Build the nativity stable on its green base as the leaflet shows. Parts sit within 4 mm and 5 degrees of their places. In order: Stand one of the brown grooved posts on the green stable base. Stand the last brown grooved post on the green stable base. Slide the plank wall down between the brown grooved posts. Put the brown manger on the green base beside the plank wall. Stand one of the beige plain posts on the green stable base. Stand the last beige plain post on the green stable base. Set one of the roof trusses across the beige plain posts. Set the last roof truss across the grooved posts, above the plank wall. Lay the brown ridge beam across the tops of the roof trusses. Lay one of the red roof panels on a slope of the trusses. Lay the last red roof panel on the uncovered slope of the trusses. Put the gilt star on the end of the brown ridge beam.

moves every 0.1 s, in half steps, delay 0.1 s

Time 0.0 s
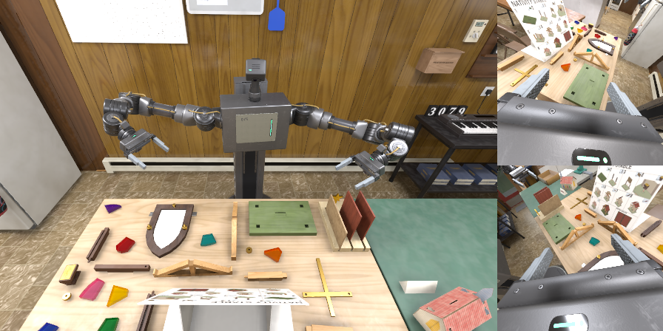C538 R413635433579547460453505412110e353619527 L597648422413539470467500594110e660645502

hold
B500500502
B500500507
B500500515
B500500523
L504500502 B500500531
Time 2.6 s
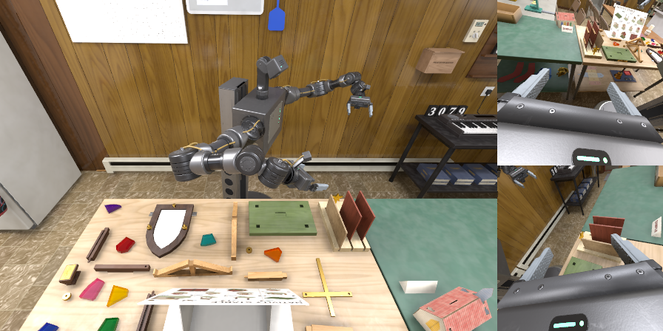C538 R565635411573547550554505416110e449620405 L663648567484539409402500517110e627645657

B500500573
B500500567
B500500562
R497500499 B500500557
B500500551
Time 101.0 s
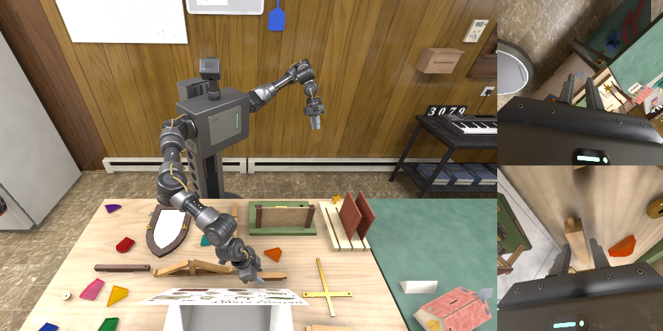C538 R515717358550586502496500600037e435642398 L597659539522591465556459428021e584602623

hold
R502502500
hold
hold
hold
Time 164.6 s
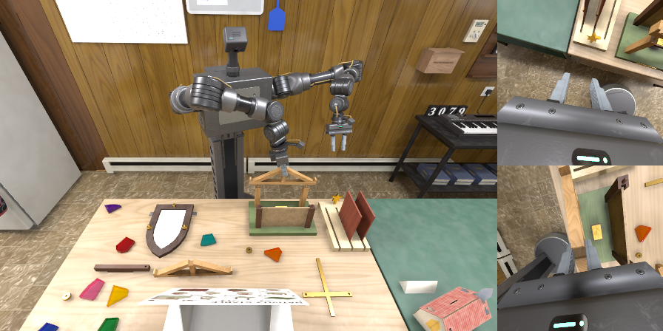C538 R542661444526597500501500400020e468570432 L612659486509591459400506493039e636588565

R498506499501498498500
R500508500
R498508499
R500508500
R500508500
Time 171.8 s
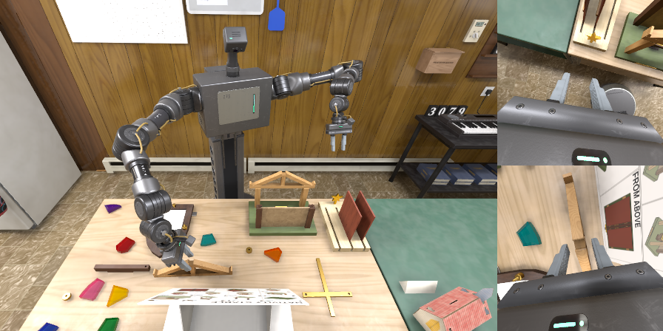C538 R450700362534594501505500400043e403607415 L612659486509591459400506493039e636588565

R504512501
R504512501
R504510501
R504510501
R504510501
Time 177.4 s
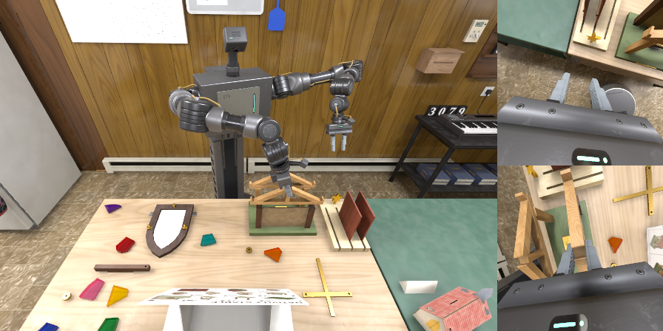C538 R542662414534594501502500400020e459583422 L612659486509591459400506493039e636588565

R498510499
R498508499
R500508500
R499508502
R500508500
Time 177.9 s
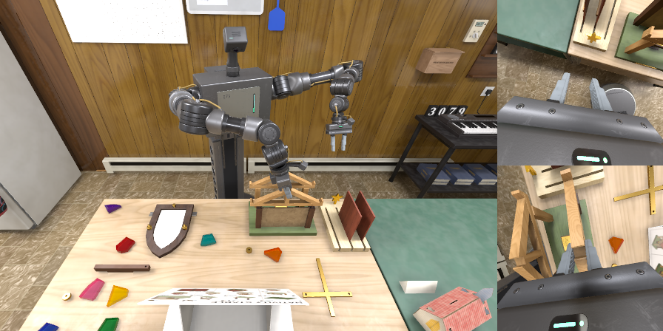C538 R542664414534594501502500400020e459585422 L612659486509591459400506493039e636588565

R500508500
R500508500
R499508502
R498508501
R498508499
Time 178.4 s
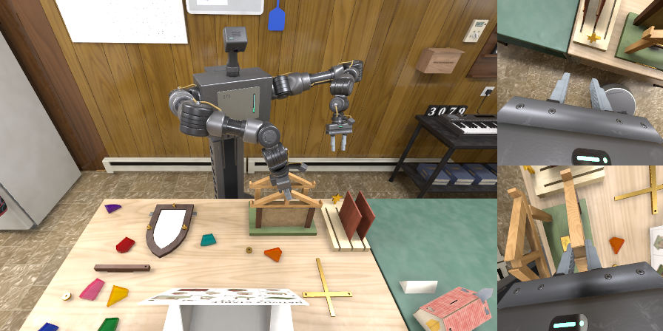C538 R542667414534594501502500400020e459587421 L612659486509591459400506493039e636588565

R500506500
hold
R500502500
hold
hold
R500500500
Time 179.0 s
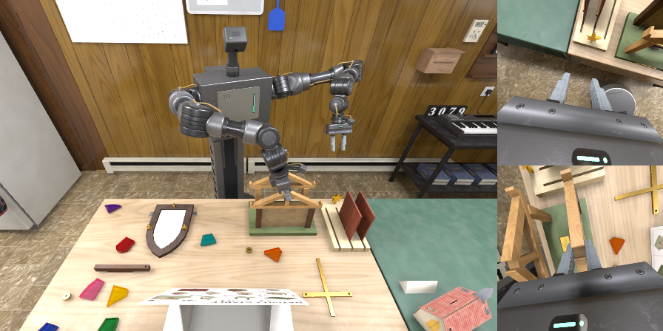C538 R542667414534594501502500400020e459587421 L612659486509591459400506493039e636588565

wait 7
R500500500500500500515
hold
hold
hold
hold
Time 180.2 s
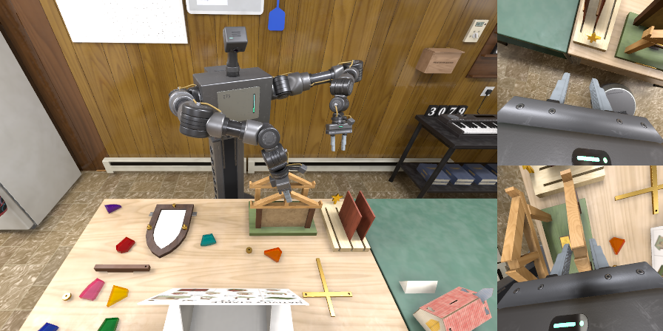C538 R542667414534594501502500400035e459587421 L612659486509591459400506493039e636588565

hold
E497500
E480500
E455500
E436500
E437500
hold
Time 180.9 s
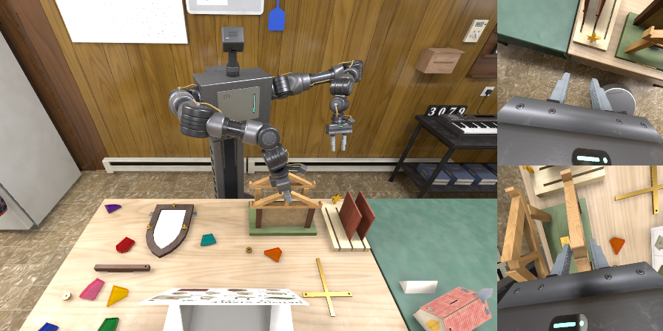C538 R542667414534594501502500400035e459587421 L612659486509591459400506493039e636588565

hold
hold
hold
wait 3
R492484500500500500504
R486468500
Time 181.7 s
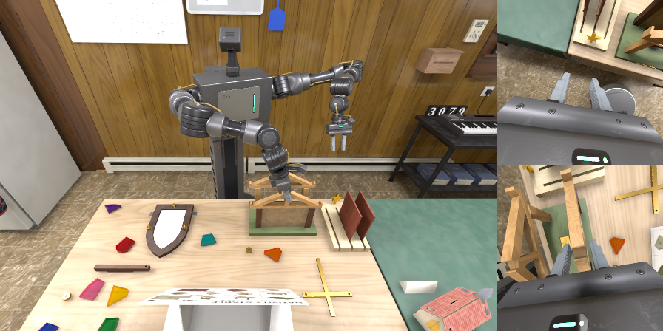C538 R542667414534594501502500400035e458587421 L612659486509591459400506493039e636588565

R480448500500502500500
R476440499500504500500
R472440491504510500500
R470448481508518500500
R467464467512532502500
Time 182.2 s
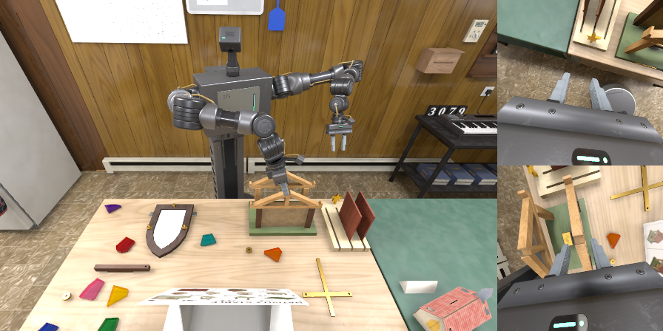C538 R537655413535594500497501400039e451579421 L612659486509591459400506493039e636588565

R463476455516544502500
R455486449518550502500
R447492447520554502500
R439500445520554502500
R433504446520554502500
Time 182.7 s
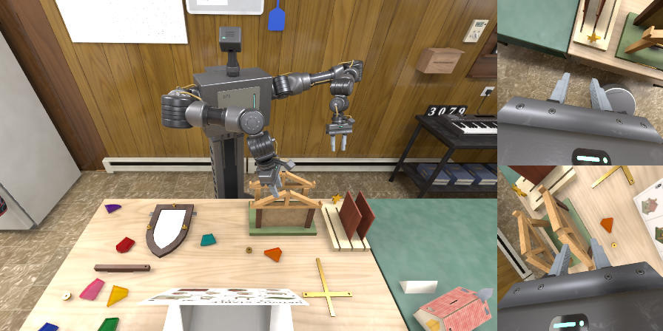C538 R528650403534594501464513408039e445579419 L612659486509591459400506493039e636588565

R427510448520554502500
R421514448520554504500
R413518448518554504500
R409522448518554504500
R403526450518554504500
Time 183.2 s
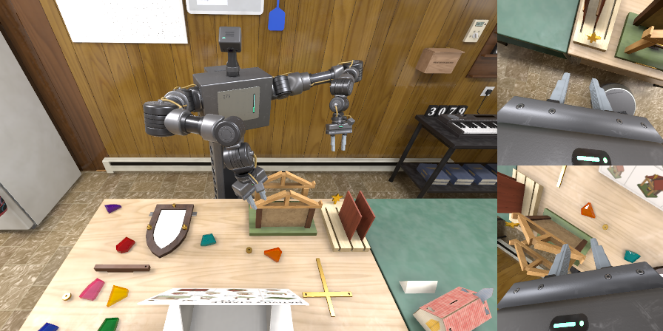C538 R507653388532595501424527441039e428585415 L612659486509591459400506493039e636588565

R399528450518556504500
R393530453518556504500e428516500
R389534455518554504500e428508504
R387534457516554504500e432508506
R383538459516556504500
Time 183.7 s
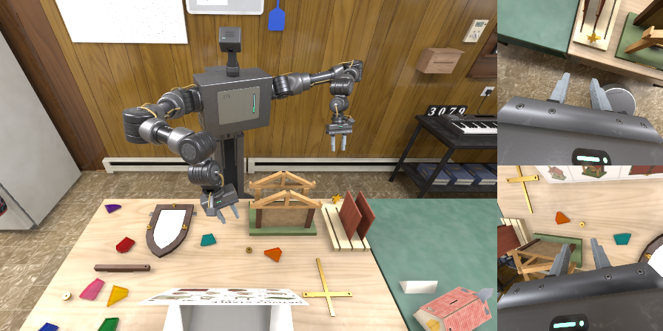C538 R484659378531595501407531481039e415589415 L612659486509591459400506493039e636588565

R381540463516556504500
R379540465516554504500
R377542465516556504500
R375546469516556506500
R375546473516556506500
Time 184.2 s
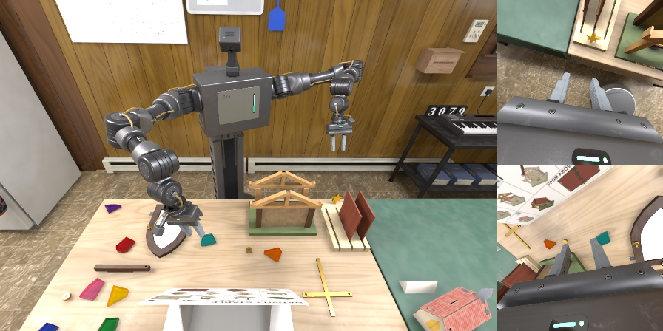C538 R452670368528596501410526535039e396596417 L612659486509591459400506493039e636588565

R375548477516556506500
R375550479514556506500
R378552483512554506500
R378552487512556506500
R380552491512556506500
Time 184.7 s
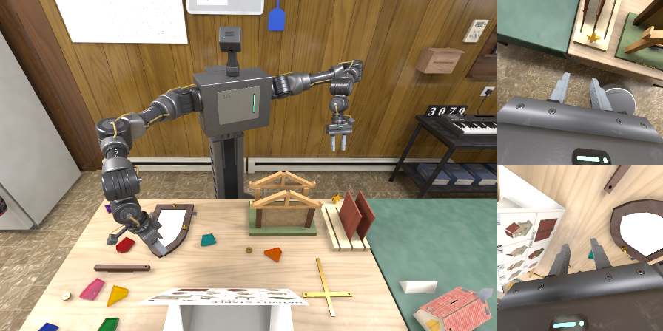C538 R422683362525597501436516575039e387604420 L612659486509591459400506493039e636588565

R382552497514556506500
R386554501512556506500
R388554503512556508500
R394556507510552508500e496530502
R406558510508546508500e500536502
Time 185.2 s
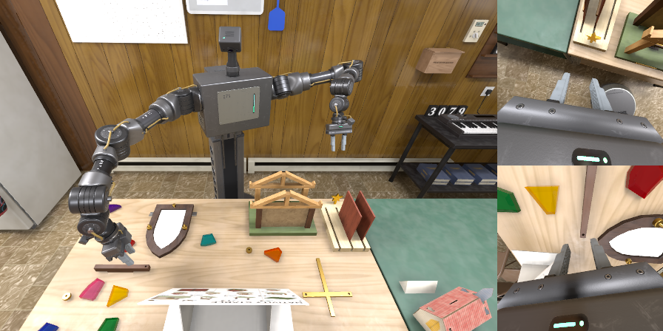C538 R393696362520598501478504597039e385612421 L612659486509591459400506493039e636588565

R422558512506536506500e506542500
R450546507504522504500
R474530503502510502500
R492514500
hold
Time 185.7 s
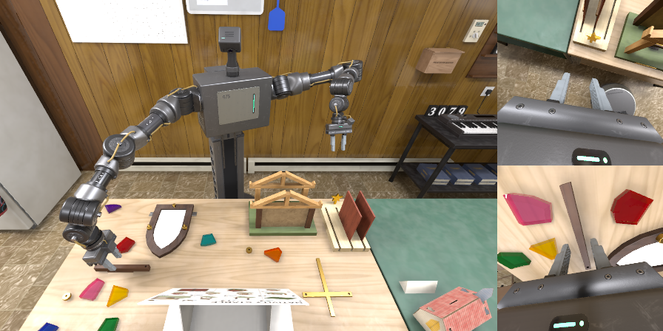C538 R379707364517598501500499600039e387620421 L612659486509591459400506493039e636588565

hold
hold
hold
hold
R502500500500500500490
R502504500
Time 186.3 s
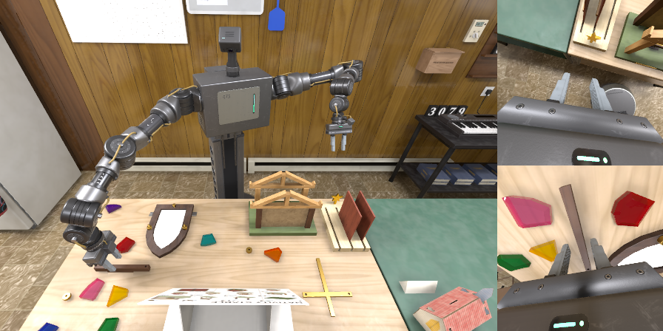C538 R379707364517599501500499600039e387620421 L612659486509591459400506493039e636588565

R504508500
R504510500498500500500
R504508500
R502508500
R502508500
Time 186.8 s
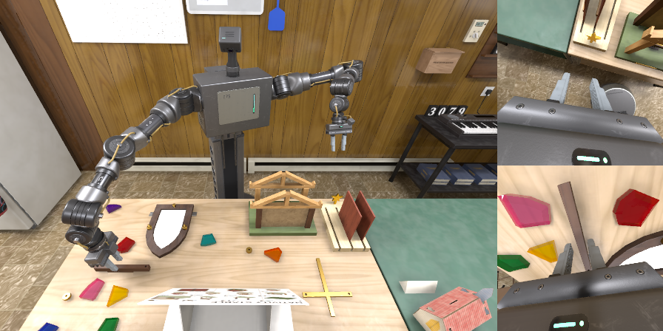C538 R380709364517599500500500600029e386621421 L612659486509591459400506493039e636588565

R502510500500498500500
R502510500
R502512500
R502512500
R502512500
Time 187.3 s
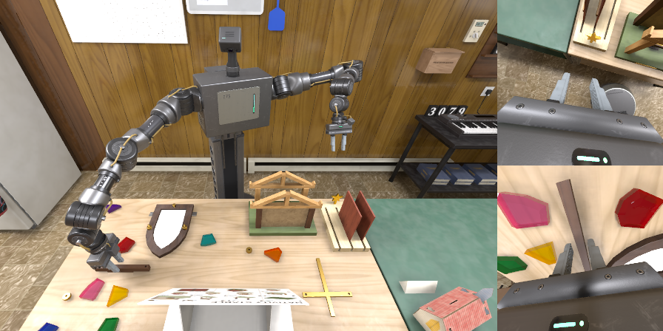C538 R381712364517599500499500600029e388623421 L612659486509591459400506493039e636588565

R502510500
R502510500
R502510500
R502512502
R502512500
